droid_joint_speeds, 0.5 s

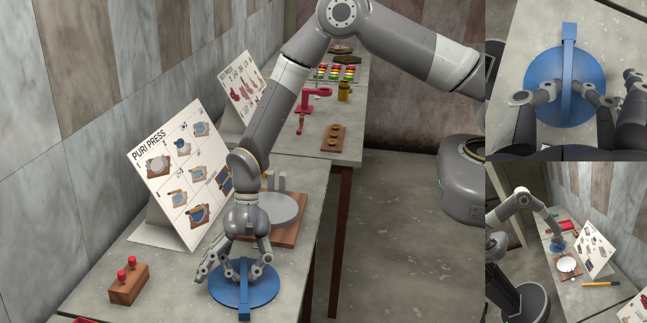R joints 0 58 10 100 21 34 -50, 567 188 34, -9 39 -92, 94 33 5, 12, tips 0 -18 174, 30 108 169, 0 18 177, -30 108 169. Torso joints 919. Base. Camera 284 984 784, 30 -84 -46, -94 -33 -1

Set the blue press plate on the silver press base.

[0.02, -0.16, -0.01, 0.08, -0.05, 0.10, 0.01, 1.00, 0.000, -0.007, 0.005, 0.000, -0.019, 0.010, 0.000, 0.012, 0.010, 0.000, -0.019, 0.010, 0.001, 0.000, 0.000, 0.000]
